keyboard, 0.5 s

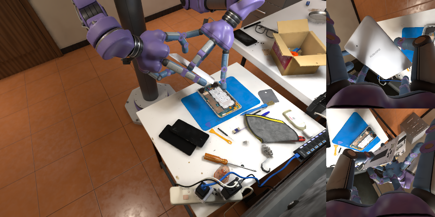R 9 423 520, 64 65 41, 54 -76 37, 60, tips 0 -40 179, 143 0 160, 0 40 179, -146 0 158. L 69 476 545, -65 69 -32, 25 59 77, 117, tips 0 63 178, 145 0 159, 0 -74 178, -138 0 164. Camera 689, -8 80 59, 99 10 0

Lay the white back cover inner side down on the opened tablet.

R> a36 r36 s23 index 1 0 -2 L> d12 f37 w11 i16 q23 j1 x15
